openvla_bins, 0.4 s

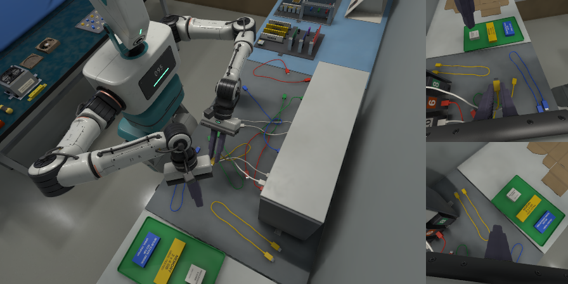R -43 187 783, 18 77 62, -98 20 3, 0. L 4 57 922, -16 87 46, -88 -34 34, 16. Base. Camera 968, -13 -51 -85

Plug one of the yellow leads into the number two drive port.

128 128 128 128 128 128 0 160 94 127 120 99 79 0 128 128 128
